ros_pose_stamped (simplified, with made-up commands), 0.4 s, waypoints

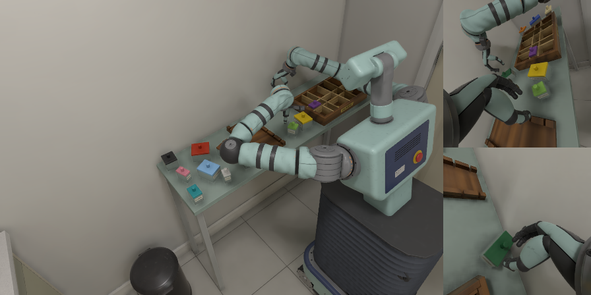R 686 -117 104, -11 -6 -99, 87 47 -12, 36, tips 13 15 105, 20 64 105, 5 63 105. L 460 64 141, 0 -1 -100, -69 72 0, 35, tips 13 -16 104, 20 -63 105, 6 -64 105. Base. Camera -300 809 978, 65 -35 -68, -57 -81 -13
right_pose: {position: {x: 0.6859, y: -0.1171, z: 0.1037}, orientation: {x: -0.510, y: -0.858, z: 0.053, w: 0.032}}
right_gripper: {position: 0.0356}
right_thumb: {thumb_x: 0.0127, thumb_y: 0.0153, thumb_z: 0.1046}
right_index: {index_x: 0.0202, index_y: 0.0638, index_z: 0.1053}
right_middle: {middle_x: 0.0051, middle_y: 0.0633, middle_z: 0.1051}
left_pose: {position: {x: 0.4601, y: 0.0641, z: 0.1410}, orientation: {x: 0.373, y: -0.928, z: 0.003, w: 0.001}}
left_gripper: {position: 0.0350}
left_thumb: {thumb_x: 0.0127, thumb_y: -0.0158, thumb_z: 0.1040}
left_index: {index_x: 0.0205, index_y: -0.0631, index_z: 0.1054}
left_middle: {middle_x: 0.0055, middle_y: -0.0636, middle_z: 0.1052}
base: {forward: 0.0000, left: 0.0000, turn_left: 0.000}

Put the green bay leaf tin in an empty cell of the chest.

right_pose: {position: {x: 0.6974, y: -0.0991, z: 0.0940}, orientation: {x: -0.503, y: -0.862, z: 0.053, w: 0.031}}
right_gripper: {position: 0.0357}
right_thumb: {thumb_x: 0.0128, thumb_y: 0.0156, thumb_z: 0.1046}
right_index: {index_x: 0.0202, index_y: 0.0633, index_z: 0.1053}
right_middle: {middle_x: 0.0051, middle_y: 0.0629, middle_z: 0.1050}
left_pose: {position: {x: 0.4599, y: 0.0644, z: 0.1412}, orientation: {x: 0.373, y: -0.928, z: 0.003, w: 0.001}}
left_gripper: {position: 0.0353}
left_thumb: {thumb_x: 0.0128, thumb_y: -0.0163, thumb_z: 0.1039}
left_index: {index_x: 0.0204, index_y: -0.0631, index_z: 0.1053}
left_middle: {middle_x: 0.0055, middle_y: -0.0640, middle_z: 0.1051}
base: {forward: -0.0001, left: 0.0001, turn_left: 0.000}
